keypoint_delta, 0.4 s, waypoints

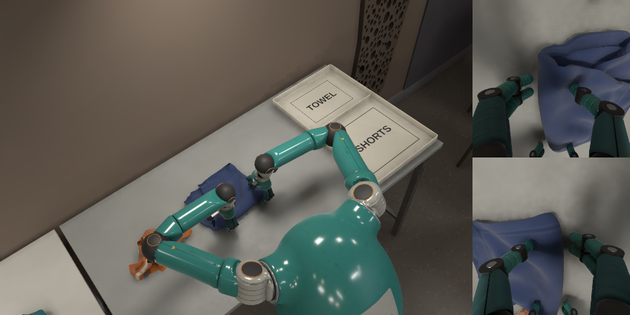R -19 1526 1069, -12 98 16, 68 20 -70, 56, tips 0 -37 146, 12 36 146, -12 36 147. L -154 1530 953, -10 98 17, -56 -19 80, 55, tips 0 37 145, 12 -36 146, -12 -36 146. Base. Camera 2367, -6 77 63, 100 7 0

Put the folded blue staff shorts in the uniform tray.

R500506500497499503503501497t500500500i500500500m500500500 L500507500498499503503501496t500501500i500500500m500500500 B500500500
